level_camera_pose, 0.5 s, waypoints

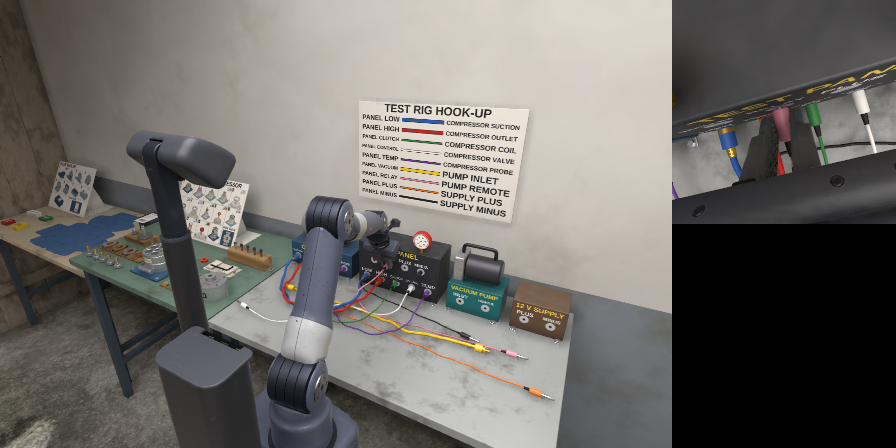R 156 705 1223, 24 89 39, 85 0 -52, 13. Base. Camera 1643, -1 41 91, 100 3 0
R539676556524589539585500448013 B500500500

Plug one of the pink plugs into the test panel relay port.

R540676558525588540585500448000
